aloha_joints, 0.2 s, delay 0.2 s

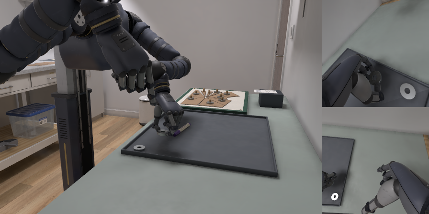R joints 10 68 19 100 84 -101 35, 426 -457 254, -26 48 -84, 88 -23 -41, 72, tips 15 -12 123, 15 106 124, 6 44 75, -10 40 66, -21 39 60. L joints 56 -4 -87 91 27 -70 68, 410 -226 58, -9 -15 -98, -85 53 0, 20, tips 17 -22 106, 17 -70 108, 7 -44 66, -10 -40 59, -21 -40 54. Torso joints 714. Base. Camera 687 -977 363, -34 90 -26, 94 35 0
[0.978, -0.072, -1.520, 1.581, 0.468, -1.215, 1.186, 0.21, 0.017, -0.022, 0.106, 0.017, -0.070, 0.108, 0.007, -0.044, 0.066, -0.010, -0.040, 0.059, -0.021, -0.040, 0.054, 0.179, 1.182, 0.327, 1.750, 1.462, -1.763, 0.604, 0.75, 0.015, -0.012, 0.123, 0.015, 0.106, 0.124, 0.006, 0.044, 0.075, -0.010, 0.040, 0.066, -0.021, 0.039, 0.060, 0.714, 0.000, 0.000, 0.000]

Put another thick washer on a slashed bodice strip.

[0.960, 0.127, -1.473, 1.744, 0.412, -1.312, 1.327, 0.05, 0.017, -0.025, 0.105, 0.018, -0.065, 0.106, 0.007, -0.045, 0.065, -0.011, -0.042, 0.058, -0.021, -0.040, 0.054, 0.178, 1.182, 0.327, 1.750, 1.462, -1.763, 0.604, 0.75, 0.015, -0.012, 0.123, 0.015, 0.106, 0.124, 0.006, 0.043, 0.075, -0.010, 0.040, 0.066, -0.021, 0.039, 0.060, 0.714, 0.000, 0.000, 0.000]
